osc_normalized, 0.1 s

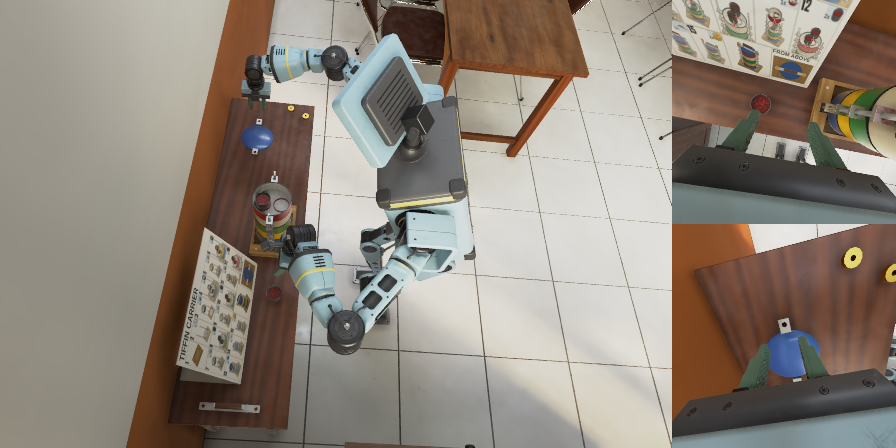R 618 -472 105, 0 1 -100, -100 -2 0, 40. L 459 244 188, 32 0 -95, 0 -100 0, 67. Base. Camera 383 841 1586, -7 -47 -88, -99 -4 10

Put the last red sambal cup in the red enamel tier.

[0.000, 0.000, 0.000, 0.000, 0.000, 0.000, 0.27, 0.025, 0.076, -0.121, 0.003, 0.021, -0.001, -0.22, 0.000, 0.000, 0.000]
